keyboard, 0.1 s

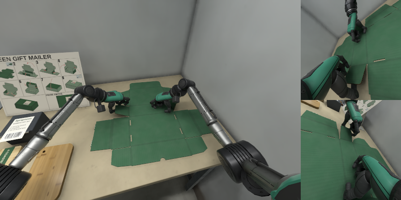R 63 504 460, -4 100 -8, -90 0 43, 31, tips 16 15 108, 16 78 109, 6 44 74, -10 40 66, -21 39 60. L -158 480 452, 6 99 14, -79 13 -60, 32, tips 17 -14 109, 16 -79 109, 6 -44 74, -10 -40 66, -21 -39 60. Base. Head -10 38. Camera 504, 1 68 74, 100 -1 0

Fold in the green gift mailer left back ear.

R> z6 L> d3 r3 w1 x1 thumb -1 0 0
